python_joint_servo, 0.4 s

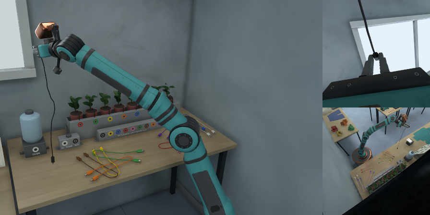R joints -42 20 40 -37 49 32, 803 523 619, 95 24 -21, -25 97 0, 16. Camera -440 917 910, 68 -61 -40, -65 -76 5
arm.servo_j([-0.725, 0.353, 0.705, -0.638, 0.852, 0.555])
arm.gripper.move(0.016)

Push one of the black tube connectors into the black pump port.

arm.servo_j([-0.729, 0.357, 0.718, -0.643, 0.849, 0.570])
arm.gripper.move(0.000)
